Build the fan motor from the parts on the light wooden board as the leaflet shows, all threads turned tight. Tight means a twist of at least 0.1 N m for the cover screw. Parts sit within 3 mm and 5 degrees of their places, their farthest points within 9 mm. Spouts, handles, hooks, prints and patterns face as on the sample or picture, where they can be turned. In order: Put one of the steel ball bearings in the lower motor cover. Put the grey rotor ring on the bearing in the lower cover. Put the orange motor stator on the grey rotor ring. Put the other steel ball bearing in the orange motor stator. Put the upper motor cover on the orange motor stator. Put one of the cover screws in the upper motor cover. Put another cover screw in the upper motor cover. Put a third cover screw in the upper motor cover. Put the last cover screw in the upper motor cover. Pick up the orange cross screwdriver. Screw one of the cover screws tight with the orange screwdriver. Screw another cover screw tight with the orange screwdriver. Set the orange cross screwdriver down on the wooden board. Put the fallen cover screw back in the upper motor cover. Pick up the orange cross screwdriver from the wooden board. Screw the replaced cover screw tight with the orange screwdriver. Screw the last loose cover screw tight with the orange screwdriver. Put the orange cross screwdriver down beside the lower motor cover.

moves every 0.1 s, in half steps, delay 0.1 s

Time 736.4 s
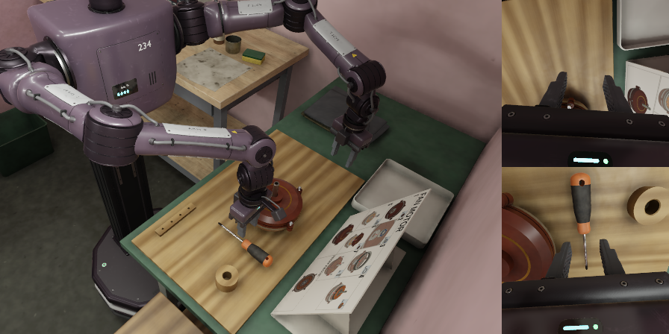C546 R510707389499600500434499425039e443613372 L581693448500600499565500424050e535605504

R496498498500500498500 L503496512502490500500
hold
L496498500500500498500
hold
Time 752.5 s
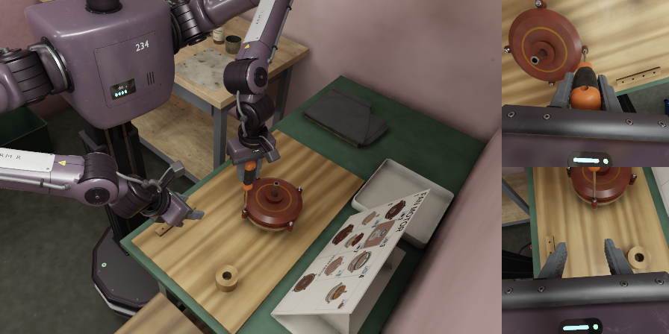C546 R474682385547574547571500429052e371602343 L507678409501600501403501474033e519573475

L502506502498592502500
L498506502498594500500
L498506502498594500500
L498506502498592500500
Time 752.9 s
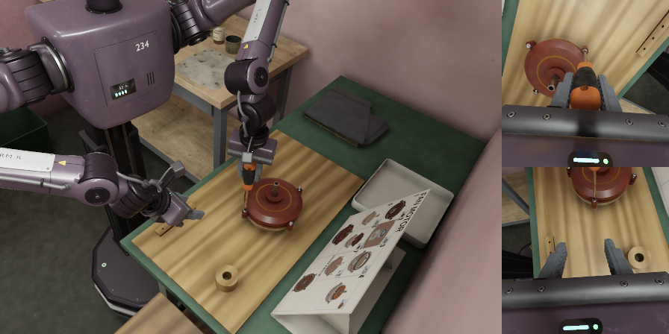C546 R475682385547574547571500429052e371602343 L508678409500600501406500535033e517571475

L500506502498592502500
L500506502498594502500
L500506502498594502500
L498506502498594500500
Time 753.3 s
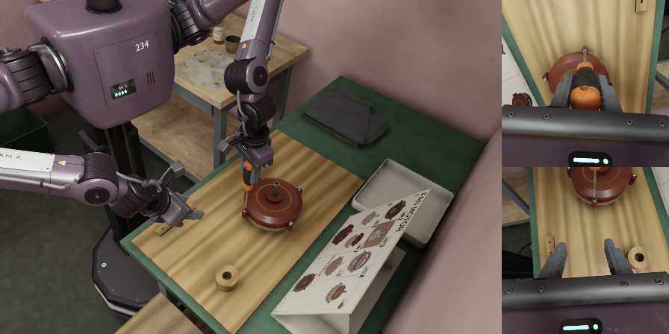C546 R475682385547574547571500429052e371602343 L508678409500600501459499591033e513566474

L498506502498592500500
L500506502498592502500
L500504500500594502500
L496504500500572500500
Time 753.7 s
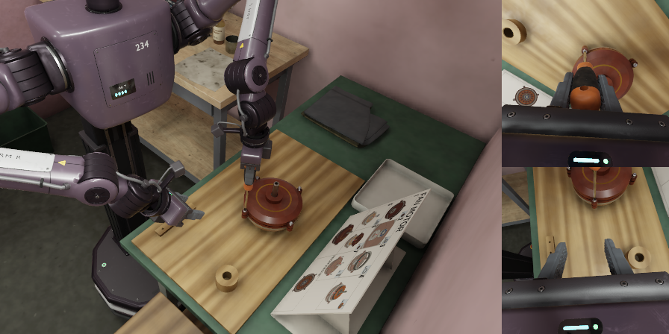C546 R474682385547574547571500429052e371602343 L509678409500600500527500596033e508563472

L496504504498534500500
hold
hold
hold
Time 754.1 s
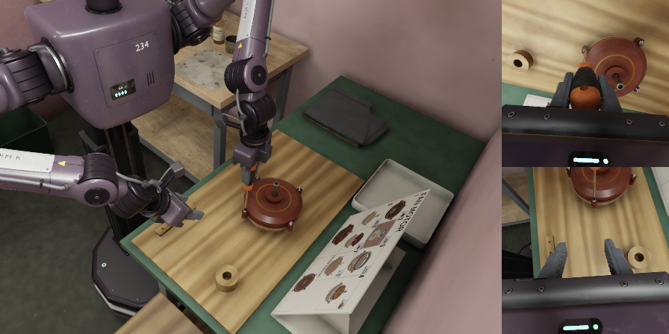C546 R474682385547574547571500429052e371602343 L508678409501600500549500587033e507562472

L498496502
L500488502500494502500
L500488502500456502500e527520507
L496494502500416500500e564554515
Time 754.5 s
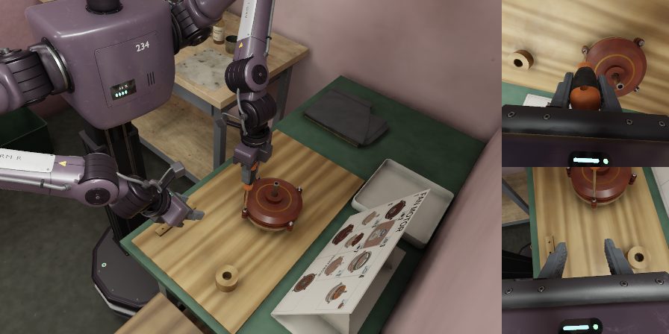C546 R475682385547574547571500429052e371602343 L509677409500600500543500590033e510563474

L496498504500402500500e576576515
R500500504 L501498506500398500500
L501498506500398500500
L496498504500398500500
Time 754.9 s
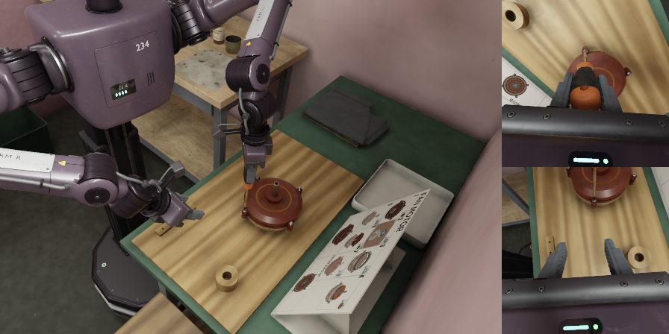C546 R475682385547574547571500429052e371602343 L509676409500600500470500595033e521575477

L496498502500398500500
L496498502500398500500
L498500502500396500500
L498500500500396500500
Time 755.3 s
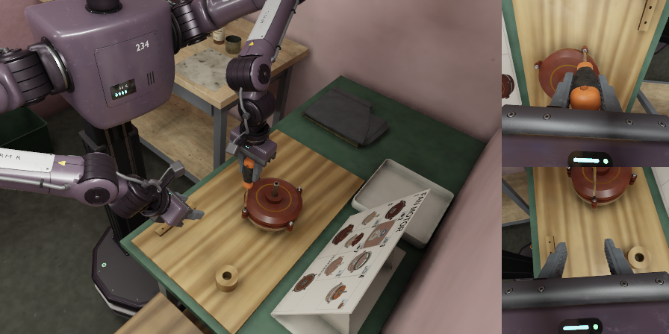C546 R474682385547574547571500429052e371602343 L508676410500600500411500546033e525580478

L496498500500398500500e501508492
L498498500500398500500
L498498500500398500500
L498498502500398500500e507516493
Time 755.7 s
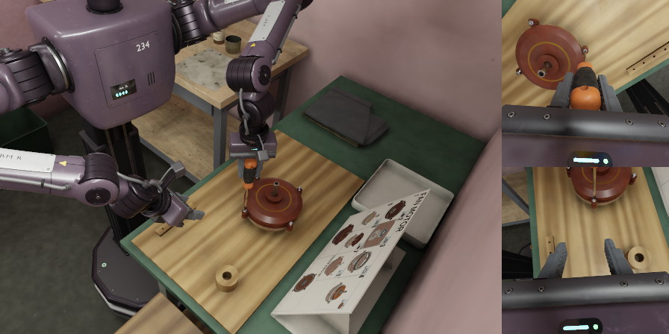C546 R475682385547574547571500429052e371602343 L508676409500600500405500469033e526583478

L498500502500396500500
L498500502500396500500e497500492
L498498500500398500500e493494491
L498496500500398500500
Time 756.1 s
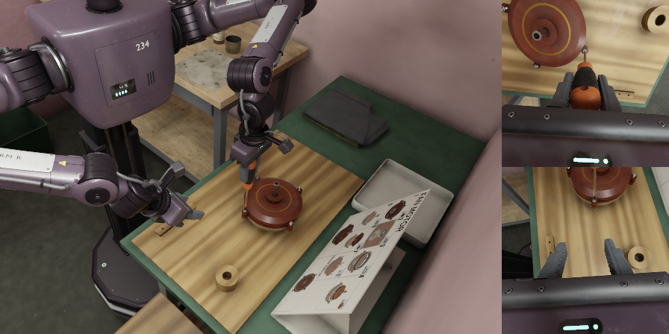C546 R475682385547574547571500429052e371602343 L508676409500600500456500410033e526584477

L498500502500396500500e499502494
L500500502500396500500e495496495
L500498500500398500500e499502494
L500498502500398500500e497498494
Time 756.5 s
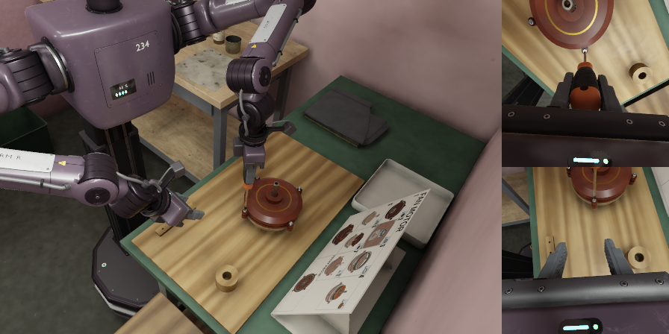C546 R475682385547574547571500429052e371602343 L508676409500600500533500405033e527584477

L500498502500398500500
L500500502500404500500e504512496
L500510502500440500500
L500516502500486500500
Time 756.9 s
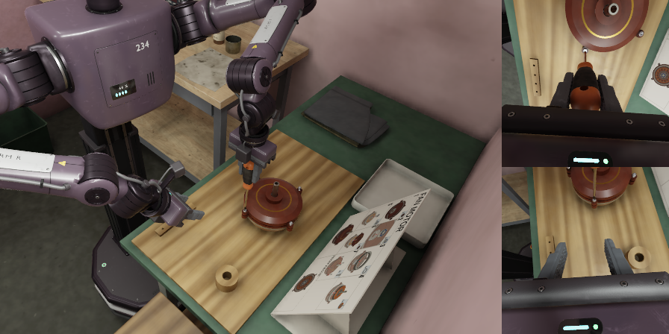C546 R474682385547574547571500429052e371602343 L508677408500600500584500446033e527585477

L498510502500540500500
L498508502500584500500
L498508502500602500500e491484495
L499508506498606500500e494488497
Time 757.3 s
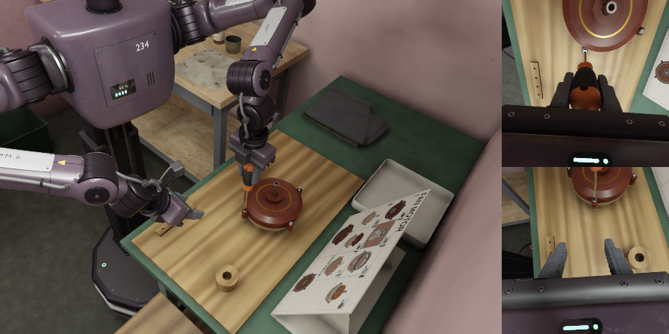C546 R474682385547574547571500429052e371602343 L508678408500600500562500422033e526584476

L499508506498606500500e498496500
L498508502500604500500e496492496
L498506502500604500500e489486493
L500506504498606500500
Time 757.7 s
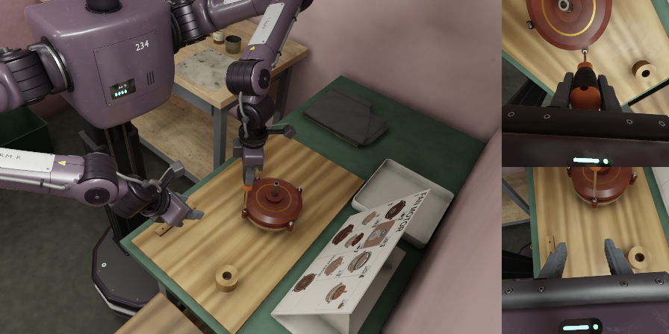C546 R474682385547574547571500429052e371602343 L508678409500600500498500400033e525582476

L498506504498606500500
L500506504498606500500e487480493
L500506504498606500500
L500506504498606500500e496494496
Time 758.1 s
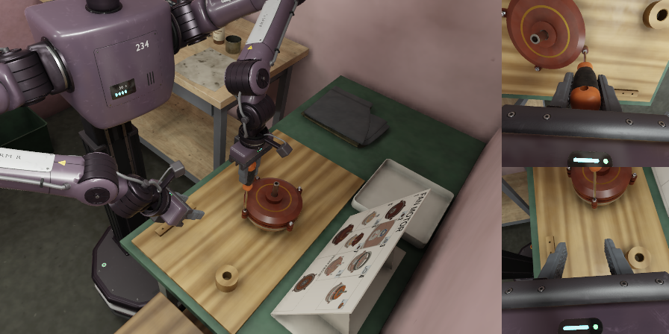C546 R474682385547574547571500429052e371602343 L508678409499600501421500439033e522576476

L496506504498606498500
L500506502498604500500e500500498
L500506504498606500500e506510499
L500506504498606500500
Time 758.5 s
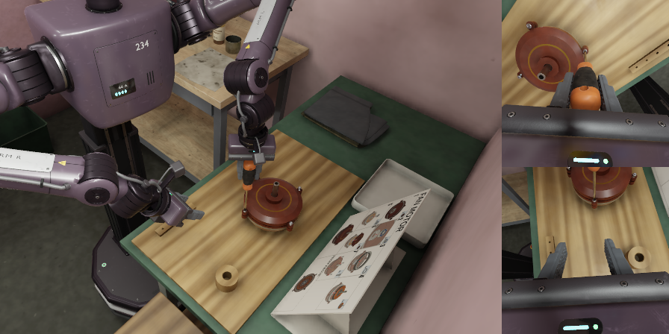C546 R474682385547574547571500429052e371602343 L508678409500600501401500513033e521576476

L502506502498606502500e504508500
L502506502498606502500
L498506502498606500500e506512499
L498506502498606500500
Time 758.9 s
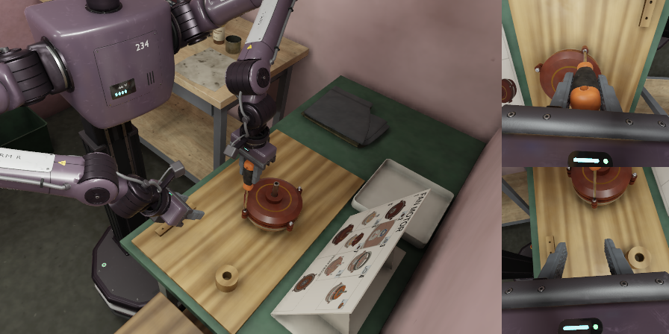C546 R475682385547574547571500429052e371602343 L508678409500600500440500580033e521576476

L502506502498606502500
L500506502498604502500
L498506498500604500500
L498506498500598500500
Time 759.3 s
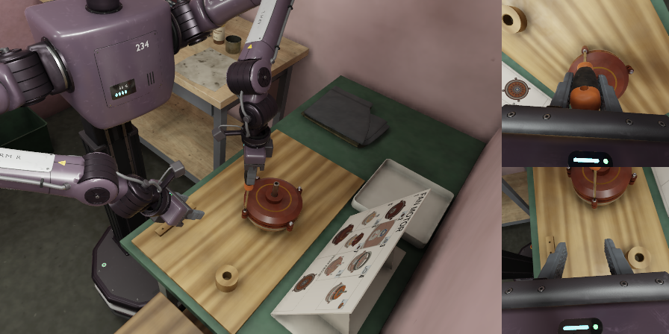C546 R475682385547574547571500429052e371602343 L509678409500600500514500599033e519573475

L498506502498562500500
L496506504498524500500
hold
hold
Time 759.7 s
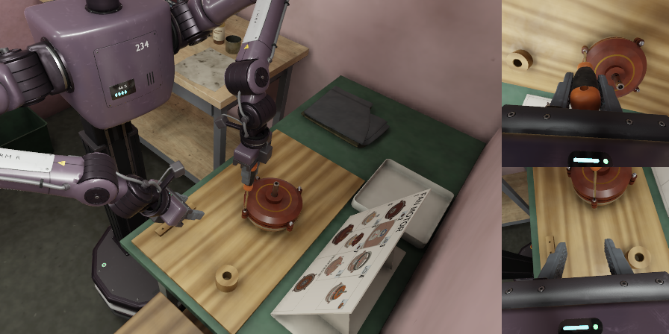C546 R474682385547574547571500429052e371602343 L509678409501600500549499587033e518571475

L498496502
L500488502500494502500
L498488502500456500500
L498494504500418500500
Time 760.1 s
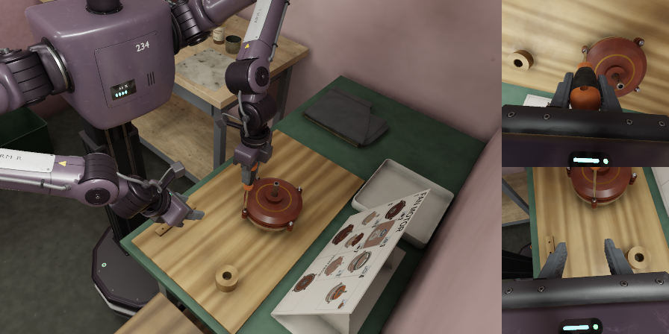C546 R475682385547574547571500429052e371602343 L509677409500600500543500590033e518572476

L498498504500402500500
L499498506498398500500e514518500
L498498502500396500500
L496498504500396500500
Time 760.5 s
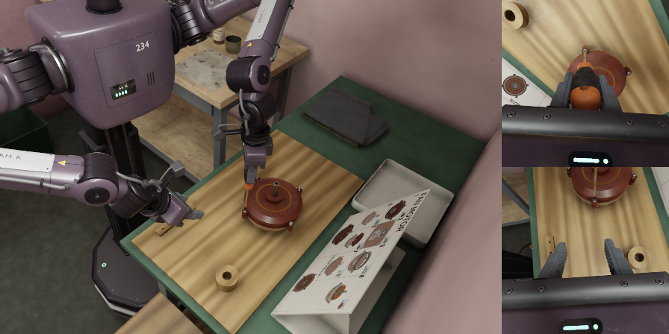C546 R475682385547574547571500429052e371602343 L509676409500600500470500595033e522576477

L498500502500398500500
L498500502500398500500
L498498502500398500500e510518497
L496498502500398500500
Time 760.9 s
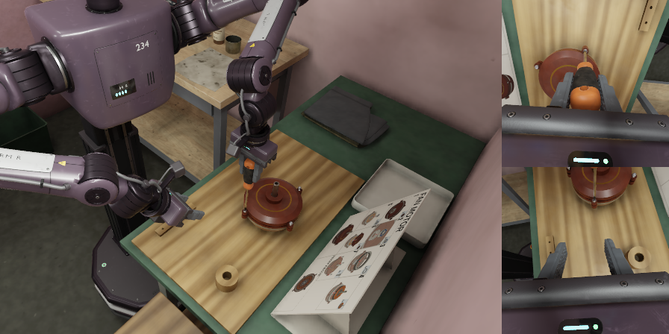C546 R475682385547574547571500429052e371602343 L508677409500600500411500546033e525580478

L496498502500396500500
L494498503500396498500
L498500502500398500500e505516493
L498500502500398500500e499502494
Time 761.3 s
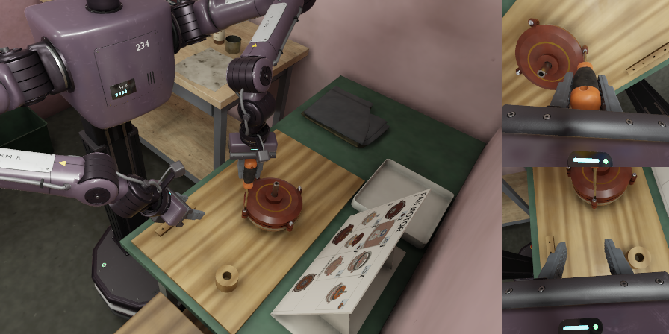C546 R475682385547574547571500429052e371602343 L508676409500600500402500478033e527584478

L498498500500396500500e495496493
L498498500500398500500
L498498502500398500500e499502494
L500498502500396500500e495494495
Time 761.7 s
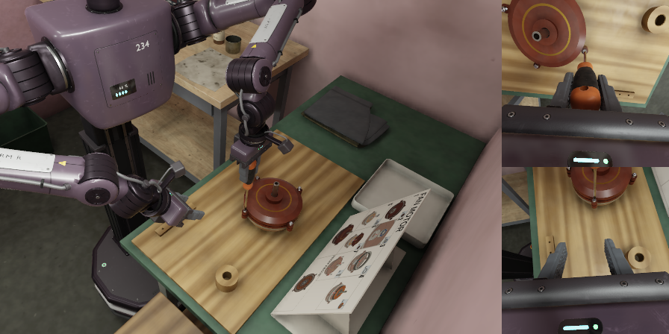C546 R474682385547574547571500429052e371602343 L508677409500600500455500411033e527584478

L500498500500396500500
L498500502500398500500e499504494
L500498502500398500500e495496495
L500498500500398500500
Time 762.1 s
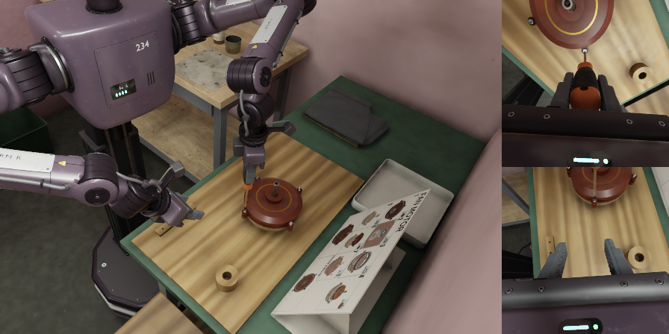C546 R475682385547574547571500429052e371602343 L508677409500600500532500405033e527584477

L500498502500396500500e497498494
L500500502500404500500
L500508502500442500500e501504494
L498518502500486500500
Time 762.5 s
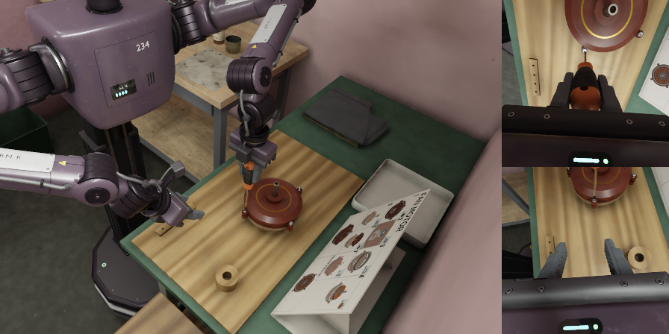C546 R474682385547574547571500429052e371602343 L508677409500600500587500450033e527585477

L498512500500540500500
L498508502500584500500
L499508506498602500500
L499508506498604500500
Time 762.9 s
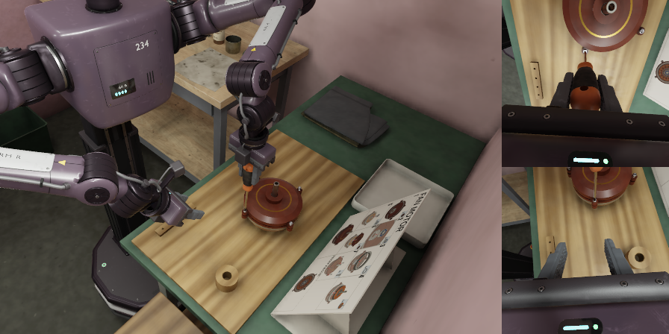C546 R474682385547574547571500429052e371602343 L508678408500600500562500422033e526583476

L498508502500606500500
L498508502500606500500
L498508502500604500500e487482495
L498508504498606500500e488480497
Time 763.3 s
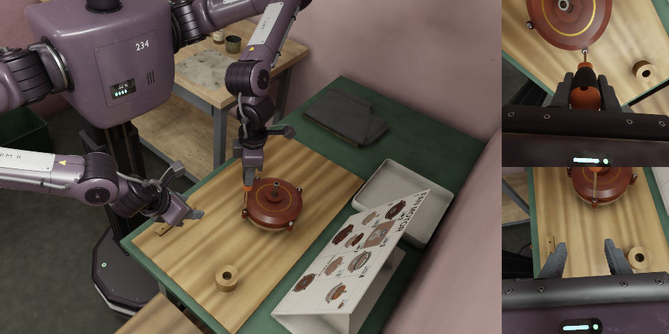C546 R474682385547574547571500429052e371602343 L508678409500600501488501401033e523579476

L498508504498606500500e490482497
L500508504498606500500e490484497
L500508504498606500500e500500500
L500508504498606500500e502504500
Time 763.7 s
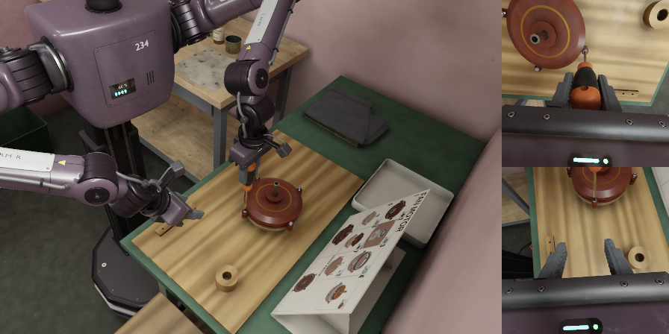C546 R474682385547574547571500429052e371602343 L508678409500600501421500439033e521576476

L500508504498606500500e504506500
L500508504498604500500e504506500
L500508504498604500500e502504500
L500508504498606500500e504508500
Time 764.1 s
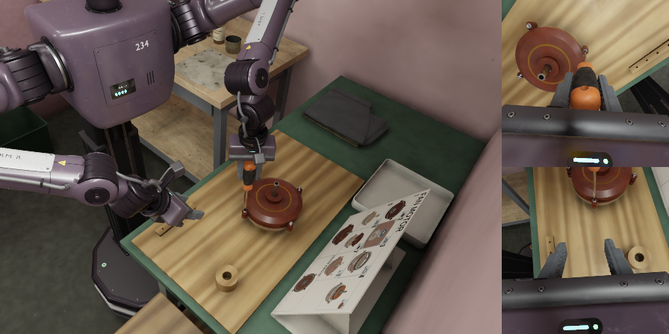C546 R474682385547574547571500429052e371602343 L508678409500600501401500513033e521576476

L500508504498606500500e502504498
L502508502498606502500e500502496
L502506500500606502500e506510497
L500506502498606500500
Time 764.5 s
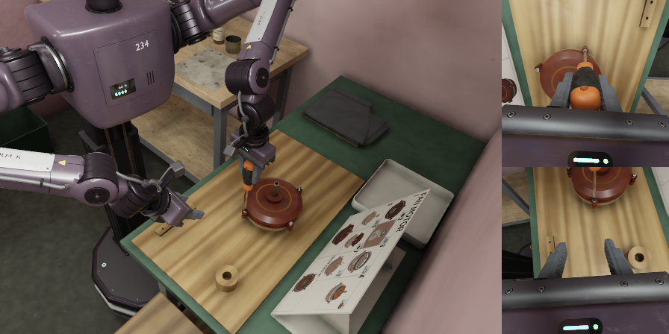C546 R474682385547574547571500429052e371602343 L508678409500600500440500580033e521576476

L498506502498606500500
L498506502498604500500
L498506500500604500500
L498506500500598500500
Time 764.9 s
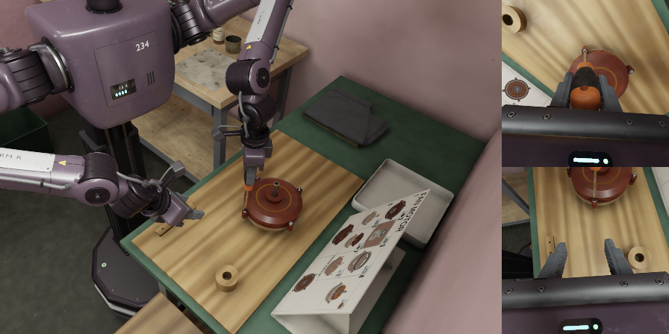C546 R474682385547574547571500429052e371602343 L509678409500600500504500600033e520574476

L500506500500562502500
L498506504498524500500
L498506504498506500500
hold
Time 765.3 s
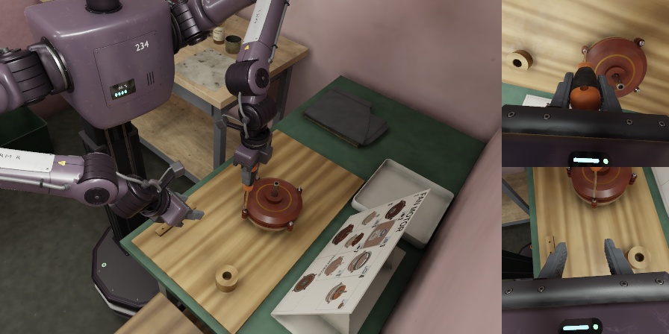C546 R474682385547574547571500429052e371602343 L509678409500600500549500587033e517571475

hold
L498496502
L498488502500494500500
L498488502500458500500
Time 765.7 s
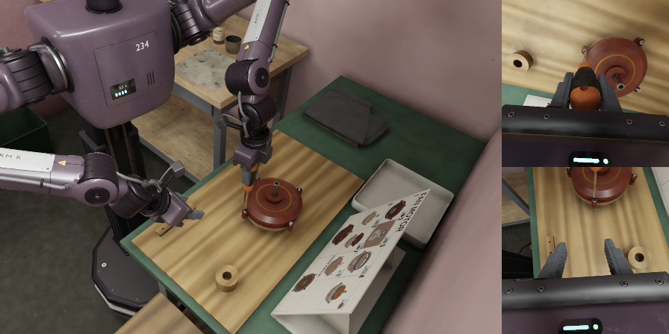C546 R475682385547574547571500429052e371602343 L509678409500600500549500587033e517571475

L498494504500418500500
L498498504500400500500
L499498506498398500500
L499498506498398500500e514518502
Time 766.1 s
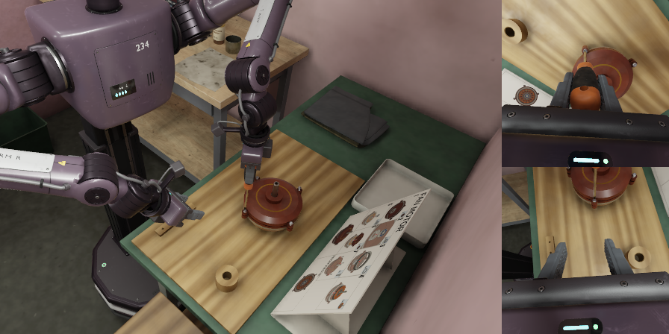C546 R474682385547574547571500429052e371602343 L508677409500600500489500599033e521575477

L496500504500396500500
L496498502500396500500
L496500502500398500500
L498500502500398500500
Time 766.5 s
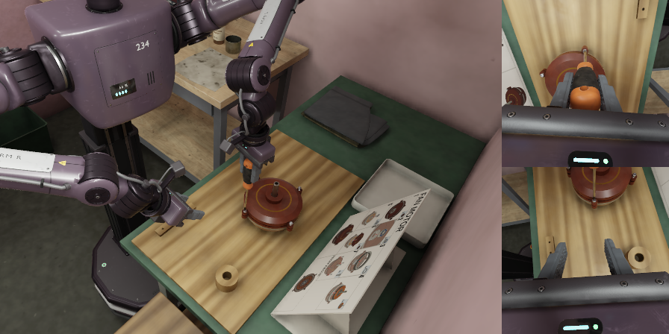C546 R475682385547574547571500429052e371602343 L508677409500600500422500562033e524580478

L498498502500398500500e508518497
L498498502500398500500
L496498500500396500500
L498498502500396500500e507516495
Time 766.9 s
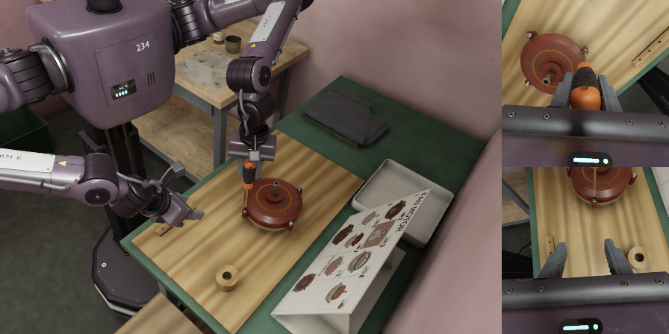C546 R475682385547574547571500429052e371602343 L508677409500600500401500488033e527584478

L498498502500398500500e504508496
L498500500500398500500e497498494
L498500500500398500500
L498498500500396500500e497498494
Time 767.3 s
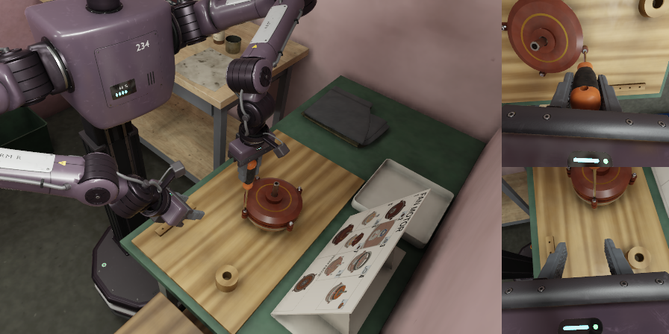C546 R475682385547574547571500429052e371602343 L508677409500600500439500421033e527585477

L500498502500396500500e495492495
L500498502500398500500
L500498502500398500500e499504494
L500498502500396500500e495496493
